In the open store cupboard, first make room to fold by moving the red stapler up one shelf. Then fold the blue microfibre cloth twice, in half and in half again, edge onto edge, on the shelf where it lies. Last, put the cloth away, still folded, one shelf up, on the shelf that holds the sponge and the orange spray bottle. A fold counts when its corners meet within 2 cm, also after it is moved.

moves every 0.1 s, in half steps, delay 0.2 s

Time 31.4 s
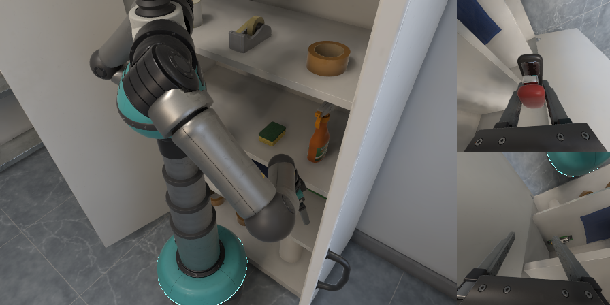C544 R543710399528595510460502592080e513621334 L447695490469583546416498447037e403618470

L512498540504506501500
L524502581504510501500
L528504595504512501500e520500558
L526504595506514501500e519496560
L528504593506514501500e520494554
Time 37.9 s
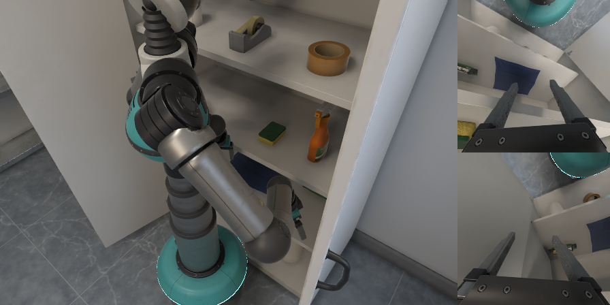C544 R543733399528595510460502592080e513643335 L483720469501593537401497511068e421654474

R500540500e500540500 L500540500e500542500
R500540500e500542500 L500542500e500542500
R500542500e498542500 L500544500e500542500
R500542500e500542500 L500540500e500542500
R500542500e500542500 L500540500e500542500
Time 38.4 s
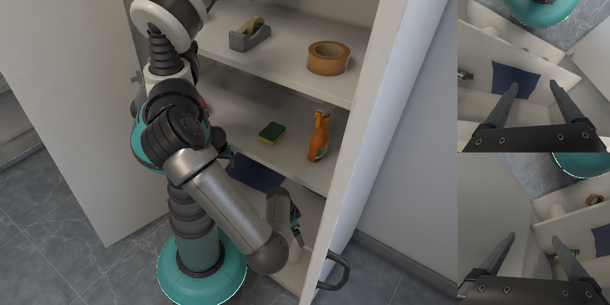C544 R543745399528595510460502592080e513655335 L483732469501593537401497511068e421666474

R500540500e500540498 L500540500e500542500
R500540500e500540500 L500542500e500542500
R500542500e500542500 L500542500e500542500
R500544500e500542500 L500544500e500542500
R500540500e500540500 L500540500e500542500
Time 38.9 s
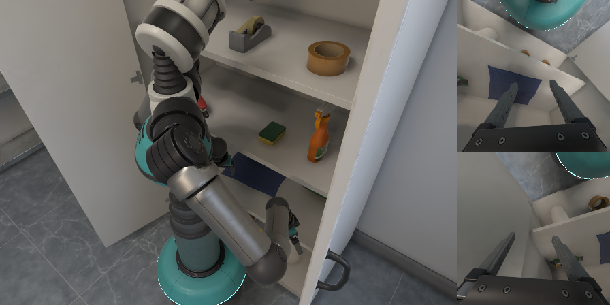C544 R543756399528595510460502592080e513666335 L483743469501593537401497511068e421678474

R500538500e500540498 L500538500e500540500
R500538500e500540498 L500538500e500540500
R500542500e500542500 L500542500e500542500
R500544500e500542500 L500542500e500542500
R500542500e500542500 L500542500e500542500
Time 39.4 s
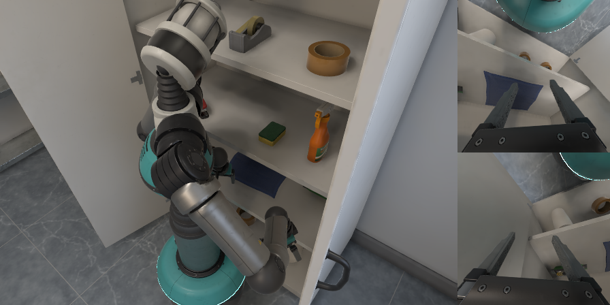C544 R543768399528595510461502592080e513678335 L483754469501593537401497511068e421689474

R500540500e500542500 L500540500e500542500
R500542500e498542500 L500544500e502542500
R500540500e500540500 L500540500e500540500
R500536500e500538498 L500536500e500540500
R500530500e503536496 L500530500e500540502
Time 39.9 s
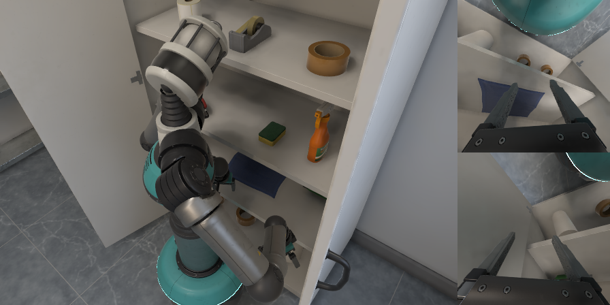C544 R543780399528595510460502592080e513690335 L483766469501593537401497511068e421701474

R500522500e503528496 L500522500e500532502
R500512500e500514498 L500512500e500516500
Le500504500
R500504500
hold
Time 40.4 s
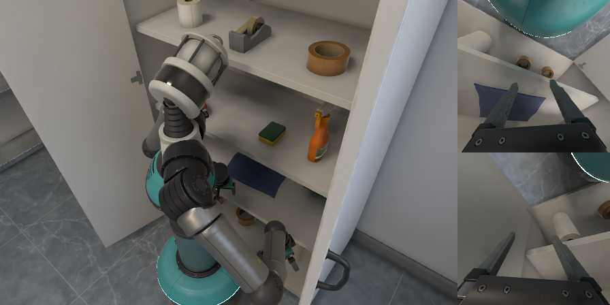C544 R543784399528595510460502592080e513695334 L483771469501593537401497511068e421707474

hold
R500500500
L508504501502502500468
L542514516507514497500
L580522532509526493500
L597526541511530494500
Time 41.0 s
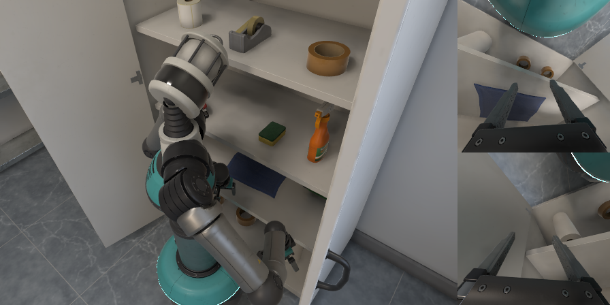C544 R543785399528595510460502592080e513696334 L485772470502593538401497513060e423709475

L599526539513530492500e566520530
L599526539513532492500e566514532
L599526539513532492500e563510528
L600526537511530492500
L592524534511528494500
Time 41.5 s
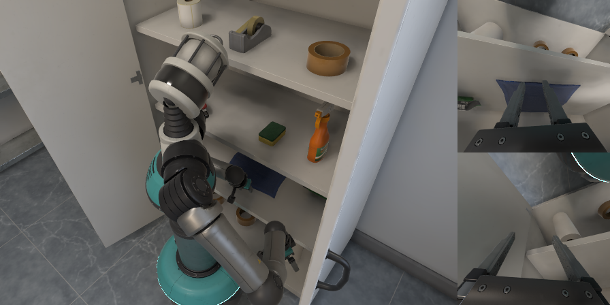C544 R543785399528595510460502592080e513696334 L511779481520587546409500541036e441714483

L556514521507518495500
L517504507
L500500500500502500500
hold
hold
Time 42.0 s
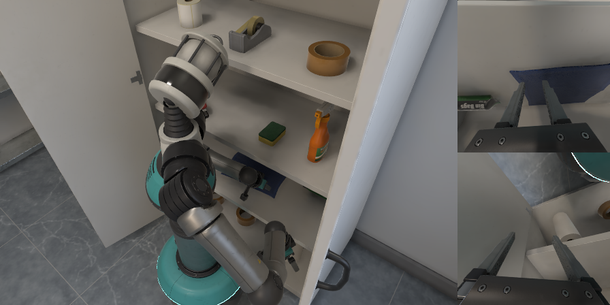C544 R543785399528595510460502592080e513696334 L527783487531583547417500555036e449715485

hold
hold
L500500498
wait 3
L510514503
L521526507
L523530506
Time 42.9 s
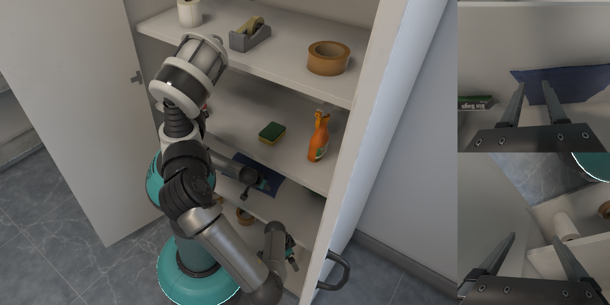C544 R543785399528595510460502592080e513696334 L527783487531583547417500556036e450715484

L516528504
L510524503
L504520501
L500512498498500500497
L498510498498500502509
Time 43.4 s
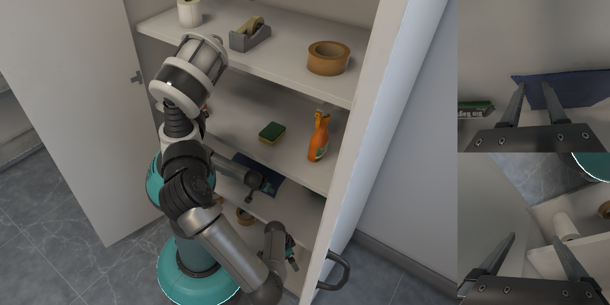C544 R543785399528595510460502592080e513696334 L532791489531583547417500555036e454716482

hold
hold
hold
L496508499498500500500
hold
hold
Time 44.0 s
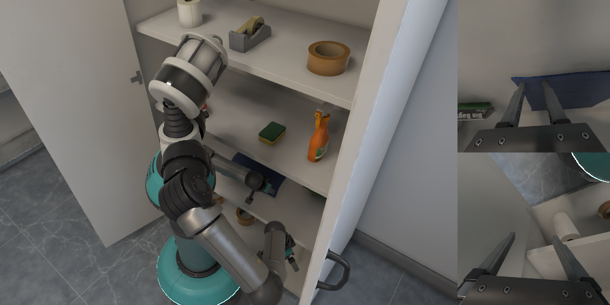C544 R543785399528595510460502592080e513696334 L532791488531582547417500555035e454716482

L500510484498502502500
L503510466
L505508454e511506481
L503508456498502500500
L502510458498504500500
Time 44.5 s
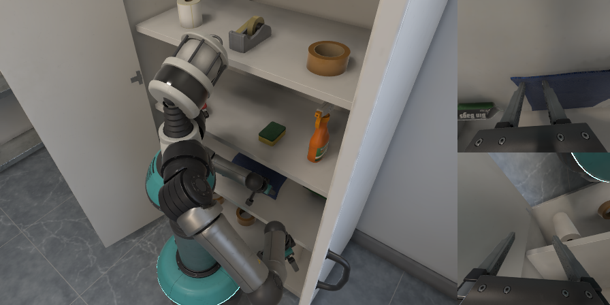C544 R543785399528595510460502592080e513696334 L533791484532582547417500556035e456717479

L503508454
L505508454496502501500
L505510456498502502500
L505510456498502502500
L503508454496502501500
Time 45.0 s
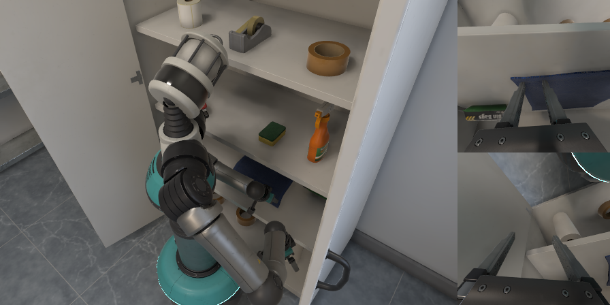C544 R543785399528595510460502592080e513696334 L535791474533582547418500558035e458719473

L503508456496504501500
L502510460
L500510474
L498508488
hold
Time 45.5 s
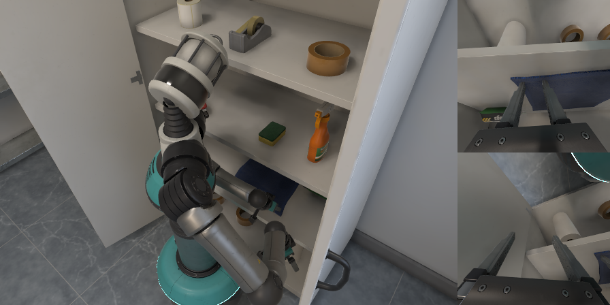C544 R543785399528595510460502592080e513696334 L537791463534582546420500560035e461720467

hold
R498492514502500498460 L492488501
R496484528505500497460 L483468504496496501500e483498518
R495484544505502497462 L469464518495488503500
R496488554505504495500 L453472527493482507500
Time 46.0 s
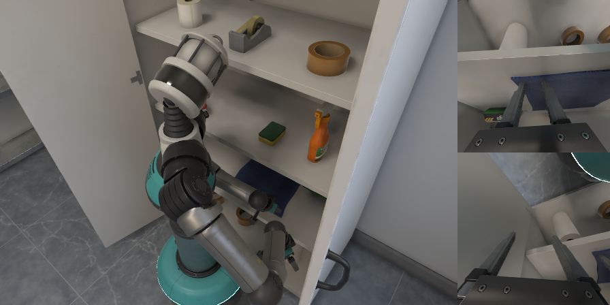C544 R542783401529595511461501592069e513696335 L536789463533583545420500559035e459720468

R494490564503504492500 L438480537491476509500
R494492568503506490500 L429486544491470509500
R493494572503506490500e502524557 L426490546491468509500
R493498574503506492500e501522563 L429494544489470508500
R496504582503508490500e495524576 L428502546489472504500
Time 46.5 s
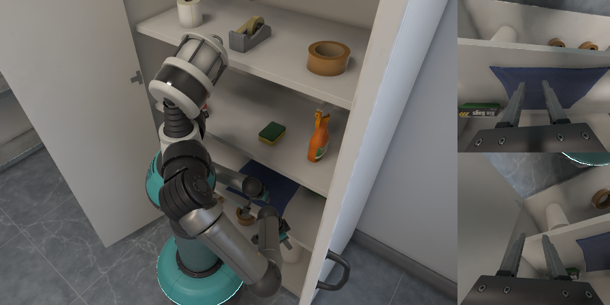C544 R541780417536592514465500593036e514702347 L520782471518588543409499541035e447718473

R495512588503508490500e487526587 L428510548490474502500
R492516592503508490500e482524594 L430516548488474500500
R494518592503510490500e477518600 L432518548488476500500
R494520592503510490500e470512603 L432518548488478500500
R493518586503508490500e469504598 L437516543490478499500
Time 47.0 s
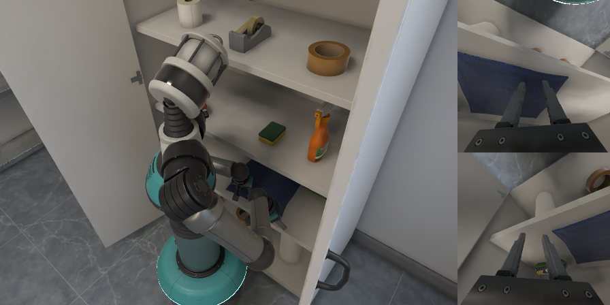C544 R539783441545588513472500596036e510709372 L500784484505593536401499516035e432712479

R494510552501506494500 L462510527494486499500
hold
R502500498
hold
hold
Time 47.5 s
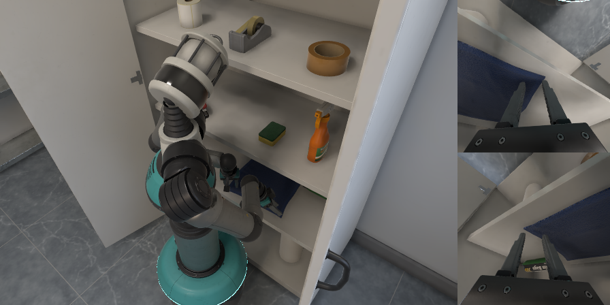C544 R538786455550586511478500597036e505709386 L490787492501595530400500504035e425708482

R500500500
hold
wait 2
R498512500500492500500 L497512495
R494524501500486500500 L493524493
R494528499500490498500 L493526495
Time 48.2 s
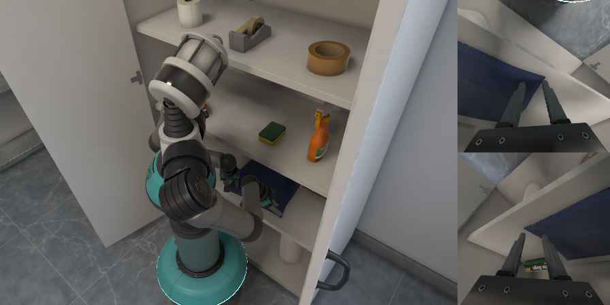C544 R538787456550586513475500597036e505709386 L490788491501595530400500504035e426708481

R498522500500496498500 L496522497
R500512500500498500500 L498514500
hold
R500502500
hold
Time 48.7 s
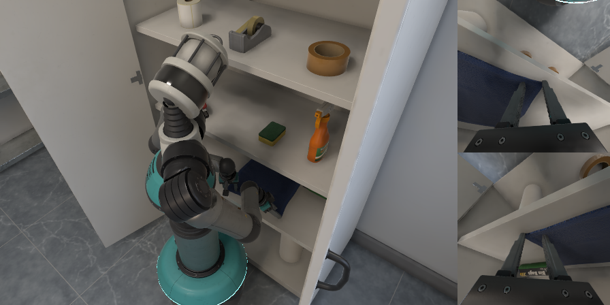C544 R537791456550585516470500595036e504710386 L489791491502595531400501504035e426708480

hold
hold
R500506500
R500510500
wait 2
R498508502500500502490 L500508498498500502490
R497506504500500502490 L504508499498500502490
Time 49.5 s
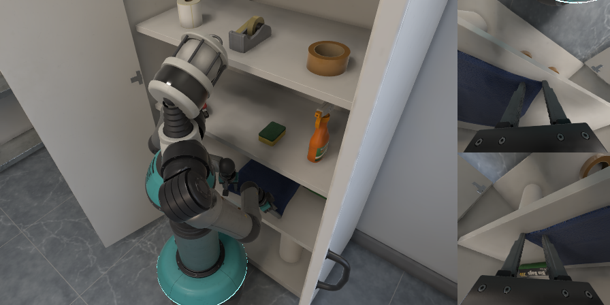C544 R538792456550585516470500595036e504710386 L489791491502595531400501504035e425708480

R497506506498500502490 L502508500499500504490
R498506502496500499490 L502508500499500504490
R498506502498500500490 L502510500499500504490
R500506500498500500492e507494509 L498510500500500502492
Re515488508
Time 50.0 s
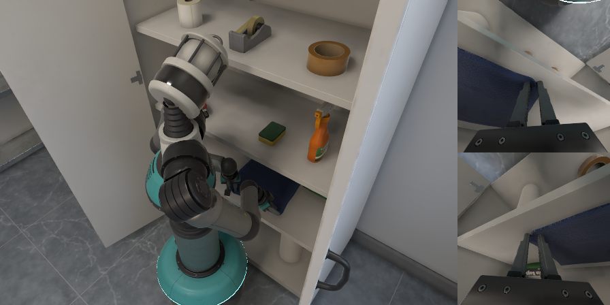C544 R537791458550585516470499595015e503710388 L491791490502595530400501504012e427709480

R503506496498502502497e517488509
Re517488509 L492510501499498504495
R503506496 L494510499
R502506498 L496510499
L496510499499500504500
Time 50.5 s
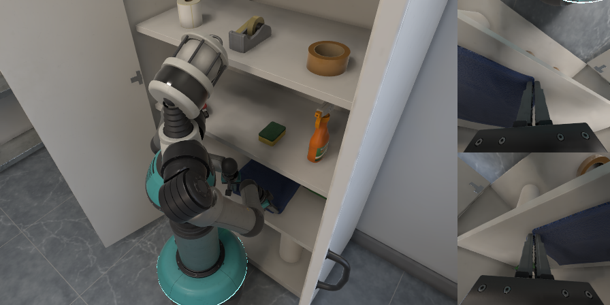C544 R536792458550585516470499595003e507707390 L492791490503595530400502504003e427710479

hold
R497494493 L493498495e497496508
R492478487 L488482488500502502500
R491464480500502500500 L484468483500506502500
R485458478500504502500 L483458479498512500500
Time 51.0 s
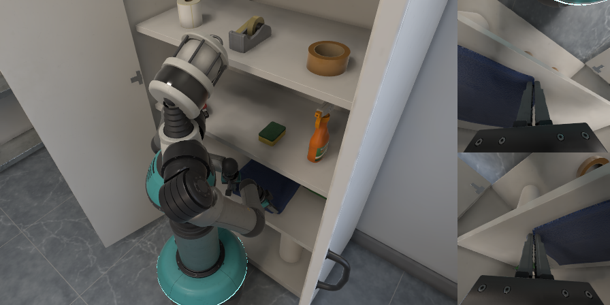C544 R535789457549586516470500595003e508707387 L491790489502595530400500504003e427709480

R482458473499504504500 L482456475498518500500
R478458468497506504500 L480456469498524502500
R477460464497506506500 L479458466496524501500
R475462464497506506500 L475462464496522501500
R473464462497506508500 L474464460493520503500
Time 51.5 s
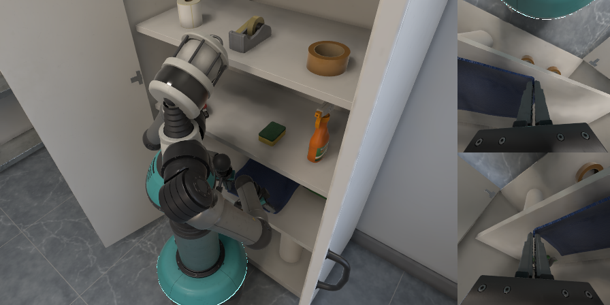C544 R530778449547587513474500597003e512707377 L485778481506596527402500522003e419703483

R470468459497506510500 L474466460493518503500e481476515
R470470457497506508500 L472468459493518503500
R470470457497506508500 L472470459493516503500
R480480471497504508500 L480480471493512503500
R494494489 L492492489
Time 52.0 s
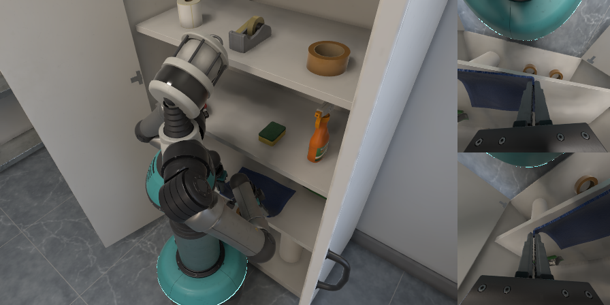C544 R522768437541591508479500598003e513707367 L478768470508598520408500538003e413696486

R498500498
R500500500
hold
hold
hold
hold
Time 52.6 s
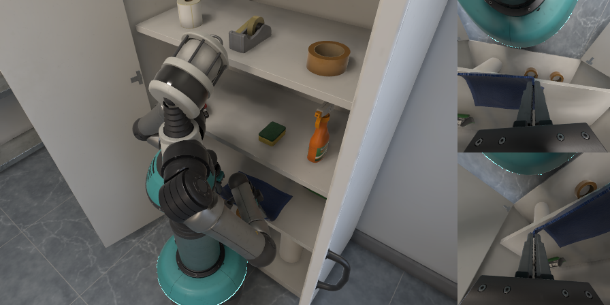C544 R521767436539592507480501598003e513707366 L477767469508598518409500540003e412695486

hold
R510498516506506501500 L507498517501486494500
R520496531512512502500 L515496533502472488500
R521494537514512502500e504496517 L517496537500468488500
R521494536514512502500 L515496535500468488500
R523496536516512502500 L515496535502468486500
R519502535516512502500 L515500533502468486500
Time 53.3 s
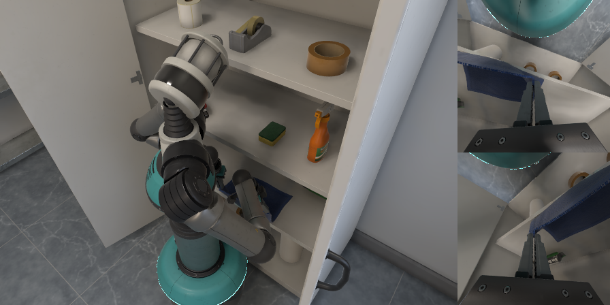C544 R526766445538591513490490599003e513706369 L481766477513597521402509516003e410694484

R519506533516510502500 L515504535502468486500e494504483
R517510535516508502500 L515510535502468484500e495506481
R517516533516508500500 L515516535503468482500e494508471
R516522531516508498500 L513522532505468483500e497510465
R516526531516508498500 L514526530502470484500
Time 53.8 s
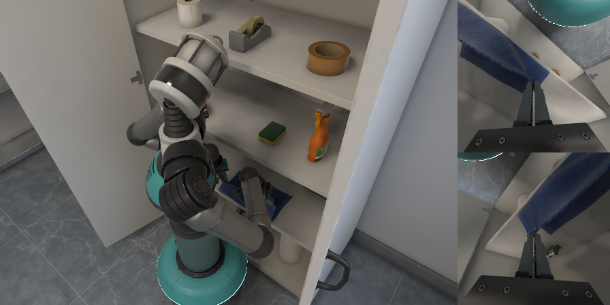C544 R531769453538590522499477597003e512708373 L484769485519594527403522489003e408696478

R516528531516508500500 L514528530502474486500
R518532529516508502500 L516532531500476488500
R520534529514510502500 L518536529498478490500
R520538527514512504500 L518538529495482493500
R518534525514512504500 L516534527493486495500
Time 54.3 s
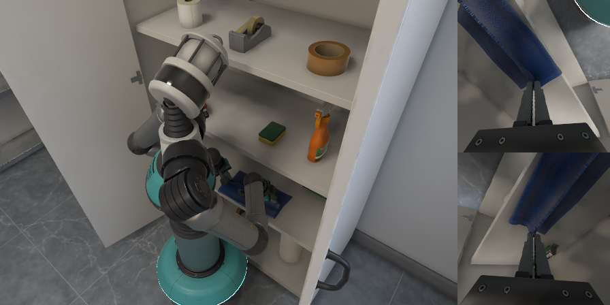C544 R536778462540586532509462592003e507710377 L489778495523592533413534464003e411700471

R512520516508508503500 L512520516494492497500
R503506507
L500500502500498500500
hold
L500500500
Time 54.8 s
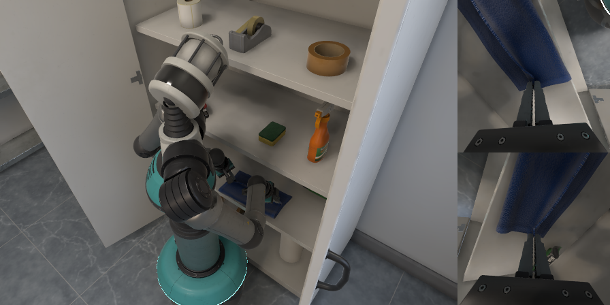C544 R538782465540585534514458590003e505710381 L491782498522592532416535459003e414703472

hold
R501502504 L503502505
R506504513 L510504516
R509504520e507492523 L513506524
R509504520e507490523 L511506524
R509506518 L511506524
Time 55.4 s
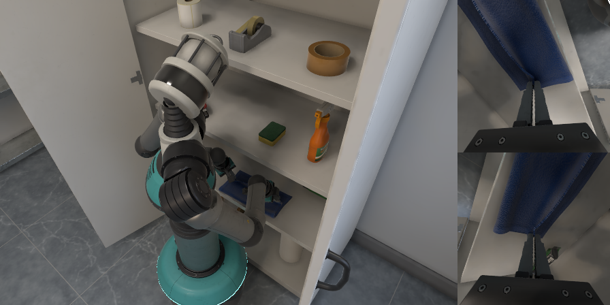C544 R539783468540585534514458590003e506709384 L493783501522592532416535458003e416704474

R509506518500500500533 L513506524500500500533
R506504515 L509504518
hold
hold
hold
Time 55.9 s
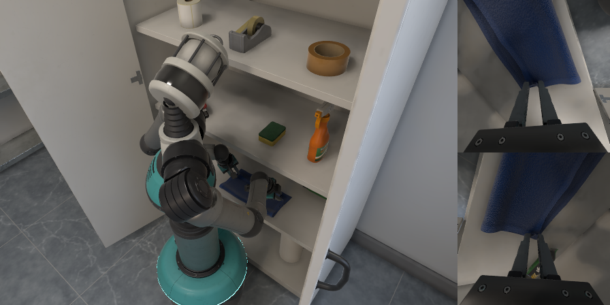C544 R541784472540585534514458590029e506708390 L495784505522592532416535458032e419705477

hold
hold
R502494500 L500492502506504501500e497496504
R502482502500498500500 L502480502516508502500e494498497
R503474505500498498500 L504474503524510504500e496500487
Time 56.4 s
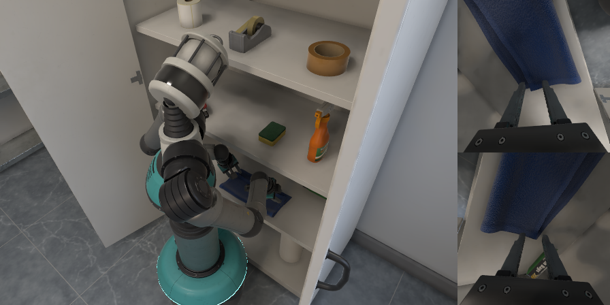C544 R541783472540585534514458590036e506708389 L495783506522592533415535460036e418705477

R501474504500498498500 L504472503526510504500e496502485
R501480504 L504478503518508503500e496500489
R502492500
hold
L500502500500500500500
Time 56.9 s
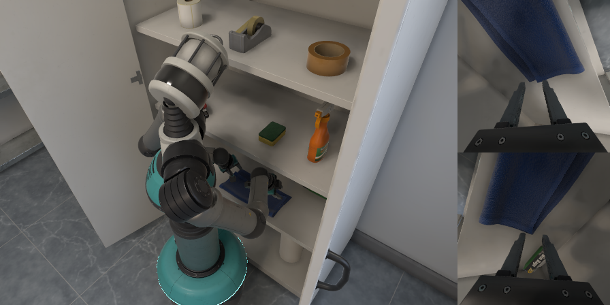C544 R542778472540585535512458590036e508707388 L496777506523586546412539473036e418705474

L500500500
R500498500
Re505510495 Le495508503
R500498500e509520491 Le493518505
Re509526491 Le491522505
Re509528491 Le493524505
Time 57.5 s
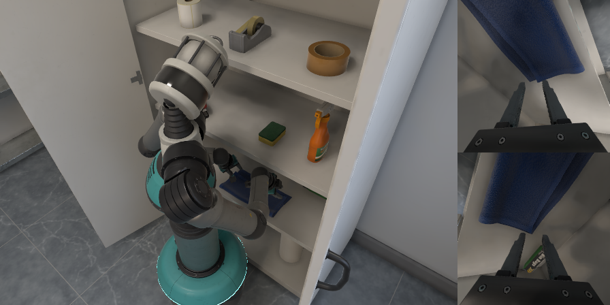C544 R542778472540585535512458590036e509709387 L496778506523586546412539473036e417707475

R500500502e509526493 Le493522505
R500502500e507520495 L500500500e495518505
Re505510497 Le498510502
R500500500
hold
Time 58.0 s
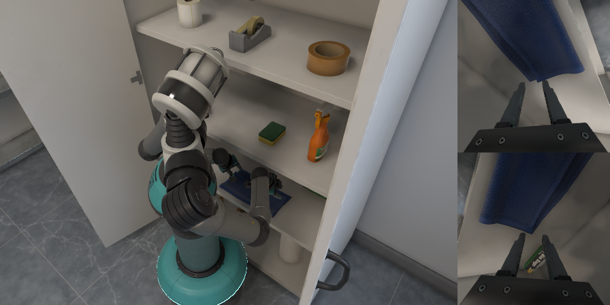C544 R542778472540585535512458590036e511715385 L496778506523586546412539473036e415712476

hold
hold
R498502502497488493500 L500502502503510505500
R497504504494474489500 L497504506509520509500
R497504504490470486500 L497504506510524512500
R497502504490470484500 L497504504508524513500
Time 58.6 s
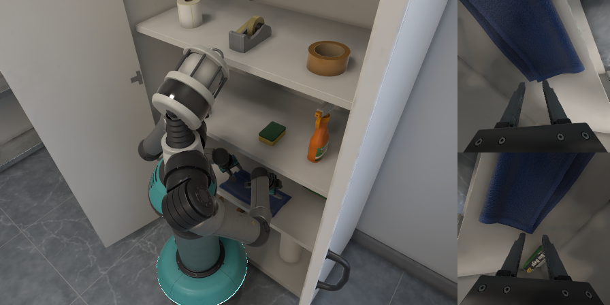C544 R541778473540584536505459591036e511714385 L496778507524585547410537478036e415711478

R497502506492470485500 L497504506508522511500
R497504506492470485500 L497504506508522511500
R497504508494468483500 L497504506508524511500e501486531
R499504510494468483500 L499506506509524509500
R497506510494470485500 L499506506509520507500
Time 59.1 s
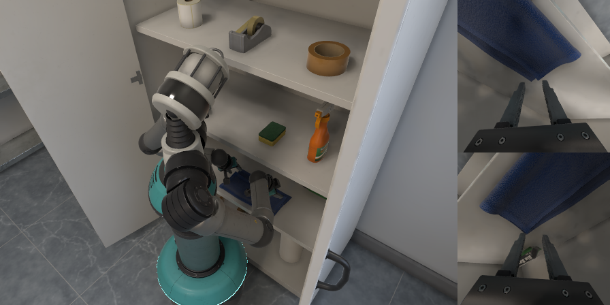C544 R541779474541580542469468590036e514713384 L495779508525584549404526505036e416708485

R496506512496472485500e512490502 L497506506509518507500
R498508512498474484500e510490501 L497506504507518507500
R498508514498472484500 L499504504507518507500
R498508516498472484500 L499504506507516505500
R498508516498472484500 L497506504507516505500
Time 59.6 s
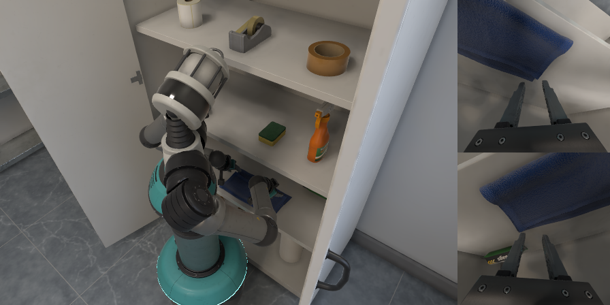C544 R540781477541576550444477580036e517710384 L494780510528582550404519523036e416705490

R498508516498470484500 L497508504509518505500
R497508518501470482500 L499508504509518505500
R497508518501470482500 L499506504507516505500e504490517
R496510516498470484500 L497506504507516505500
R497510518500472484500 L499506506510518503500
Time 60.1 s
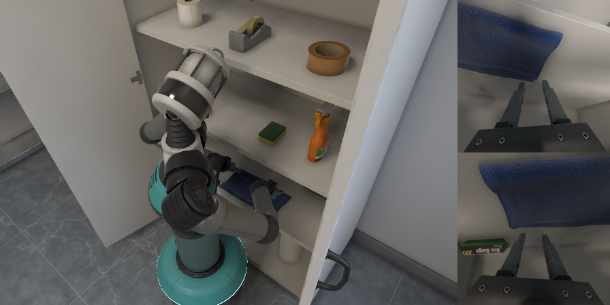C544 R539783482537570561421489561036e517709385 L494782511532579552409511539036e416703493

R496510516500474484500 L499506504508516503500
R495506507500482490500 L500504502504510503500
hold
R500500500
hold
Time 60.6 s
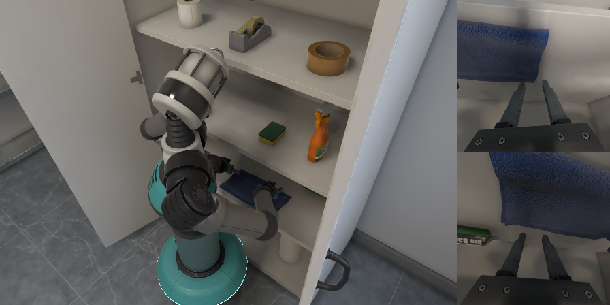C544 R538785485531566569409500542036e517709387 L494783512536577552414506551036e416702495

R502498498500502500493 L500500500502500500492
R510496485498506502500 L500500502504502503500
R521492471495508503500 L502502502504506503500
R523492465495508503500e524486475 L502502502504508503500
R524496463496508501500e522488477 L502500502504508503500
